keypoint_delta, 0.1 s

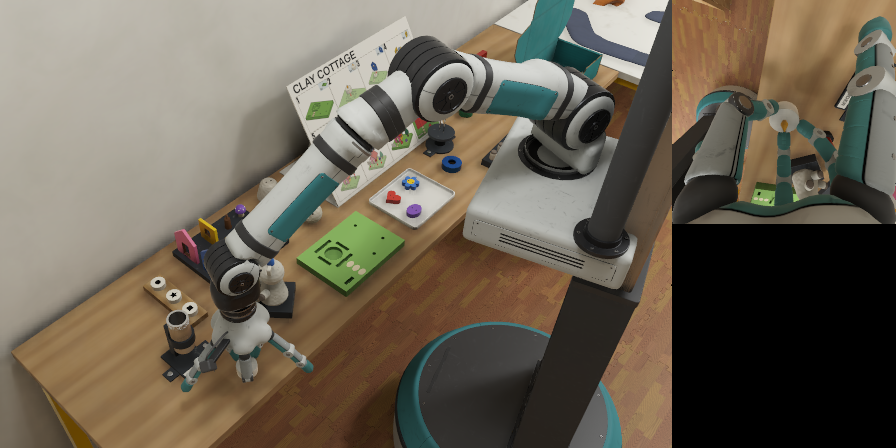R -158 1026 698, 0 100 -1, -19 1 98, 33, tips 0 -24 146, 105 -34 136, 14 20 146, -15 20 146, -105 -34 136. Base. Camera 1083, 0 70 72, 100 0 0

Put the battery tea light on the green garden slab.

R522456524494500513506500485t500508496i494502504m496493497r504495498l506502504
